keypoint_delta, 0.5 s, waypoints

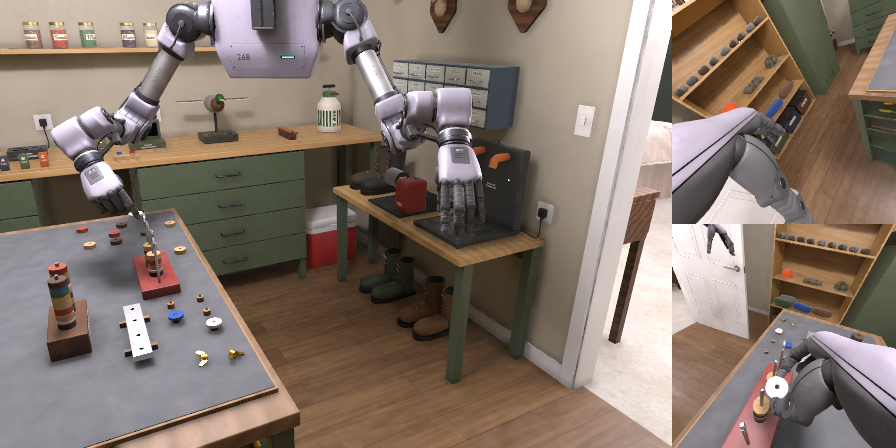R -490 400 1113, 35 91 23, 47 4 -88, 13, tips 15 27 124, 22 66 125, 5 44 63, -12 42 56, -28 39 51. L 212 330 895, 0 100 0, 5 0 100, 96, tips 15 12 123, 26 -105 124, 5 -106 125, -16 -106 122, -40 -102 103. Base. Camera 584, 0 36 93, 100 0 0

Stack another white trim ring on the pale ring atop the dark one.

R519512510507500488494499512t502510498i499490497m500500500r500499500l500500501 L500500500 B500500500
